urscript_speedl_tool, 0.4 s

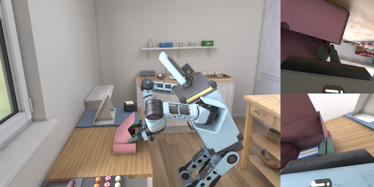R -92 668 1455, -98 18 3, 4 7 100, 2. L -87 673 1259, -91 40 -7, 11 7 -99, 17. Base. Camera 1567, -1 27 96, 100 3 0

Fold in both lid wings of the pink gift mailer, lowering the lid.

speedl(in_tool([0.000, 0.002, 0.000, 0.02, 0.01, -0.03]), a=5) # right
rq_move(254) # right
speedl(in_tool([0.014, 0.049, -0.071, -0.04, 0.61, 0.07]), a=5) # left
rq_move(215) # left
set_base([0.000, 0.000, 0.000])
